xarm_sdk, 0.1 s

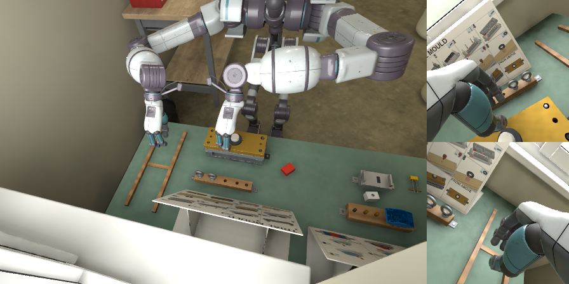R 775 -346 142, 0 0 -100, 100 0 0, 20, tips 21 38 153, 34 78 154, 9 78 154. L 744 -86 155, -1 0 -100, -100 0 1, 27, tips 21 -35 153, 34 -82 155, 9 -82 154. Base. Camera 1256 88 925, -52 -24 -82, -26 96 -11
right.set_servo_cartesian([774.8, -345.7, 141.6, -180.0, 0.1, 90.2])
right.set_gripper_position(141)
right.move_thumb(21.3, 38.0, 153.3)
right.move_index(33.7, 77.9, 154.3)
right.move_middle(8.8, 78.3, 154.2)
left.set_servo_cartesian([744.1, -86.3, 155.1, 179.5, 0.3, -89.9])
left.set_gripper_position(192)
left.move_thumb(21.4, -34.6, 153.2)
left.move_index(33.9, -81.6, 154.6)
left.move_middle(9.2, -82.1, 154.0)
base.move(0.0, 0.0, 0.0)

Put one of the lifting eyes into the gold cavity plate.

right.set_servo_cartesian([775.2, -346.0, 141.0, -179.9, 0.0, 90.2])
right.set_gripper_position(140)
right.move_thumb(21.4, 37.6, 153.6)
right.move_index(33.8, 78.1, 154.4)
right.move_middle(8.9, 77.8, 154.4)
left.set_servo_cartesian([796.1, -106.2, 143.1, 180.7, 0.0, -90.0])
left.set_gripper_position(144)
left.move_thumb(21.4, -39.6, 152.2)
left.move_index(32.9, -79.6, 154.6)
left.move_middle(9.2, -80.1, 154.0)
base.move(0.2, 0.0, 0.0)
